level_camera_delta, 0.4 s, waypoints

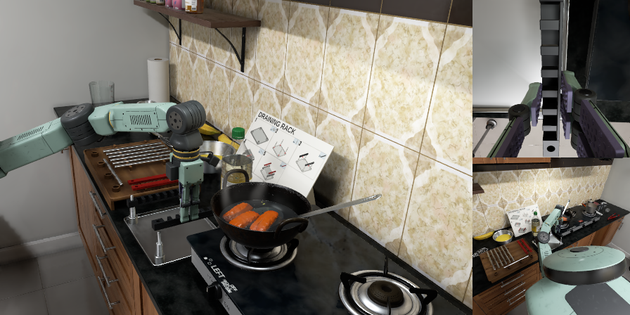R -103 568 982, 0 100 0, 50 0 -87, 19. Base. Camera 699, 1 39 92, 100 -4 0

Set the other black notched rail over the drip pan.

R502504498500500500491 B500500500
